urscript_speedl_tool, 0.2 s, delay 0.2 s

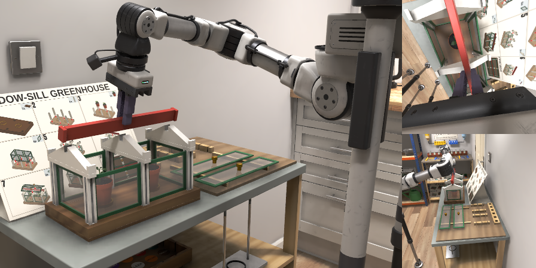R -174 221 1018, -17 97 17, -69 -24 68, 11. Base. Camera 446, 0 25 97, 100 -1 0

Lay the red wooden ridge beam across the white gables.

speedl(in_tool([0.002, -0.012, 0.015, 0.00, 0.00, 0.00]), a=5)
rq_move(255)
set_base([0.000, 0.000, 0.00])
